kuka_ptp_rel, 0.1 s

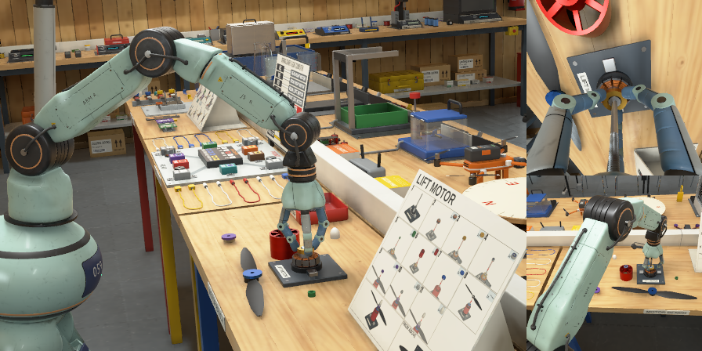R joints 14 44 75 2 54 11, 575 -146 60, -1 0 -100, 90 -43 -1, 28, tips 0 -21 146, 21 8 146, -16 15 146. Torso joints 292. Base. Camera 603 -1868 662, -6 97 -25, 100 5 -6

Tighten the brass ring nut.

PTP_REL {A1 0.05, A2 0.08, A3 0.03, A4 0.09, A5 -0.08, A6 7.03}
GRIP(13.6)
